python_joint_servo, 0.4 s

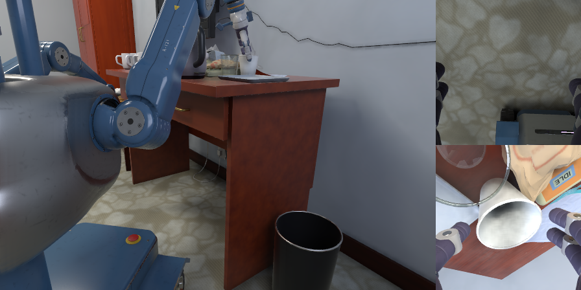R joints 160 14 56 -26 -82 -16, 597 -411 848, 30 -26 -92, 95 17 26, 83, tips 0 -50 146, 12 50 147, -12 50 147. L joints 121 0 63 0 -57 90, 659 225 445, 0 0 -100, 0 -100 0, 126, tips 0 75 145, 12 -74 147, -12 -74 147. Torso joints 229. Camera -422 -472 825, 94 15 -32, 17 -99 1
right.servo_j([2.784, 0.239, 0.975, -0.452, -1.434, -0.274])
right.gripper.move(0.083)
right.move_thumb(0.000, -0.050, 0.146)
right.move_index(0.012, 0.050, 0.147)
right.move_middle(-0.012, 0.050, 0.147)
left.servo_j([2.120, 0.000, 1.102, 0.000, -1.002, 1.571])
left.gripper.move(0.126)
left.move_thumb(0.000, 0.075, 0.145)
left.move_index(0.012, -0.074, 0.147)
left.move_middle(-0.012, -0.074, 0.147)
torso.move(0.229)

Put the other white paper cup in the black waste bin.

right.servo_j([2.792, 0.254, 1.048, -0.470, -1.371, -0.251])
right.gripper.move(0.074)
right.move_thumb(0.000, -0.048, 0.146)
right.move_index(0.012, 0.043, 0.147)
right.move_middle(-0.012, 0.044, 0.147)
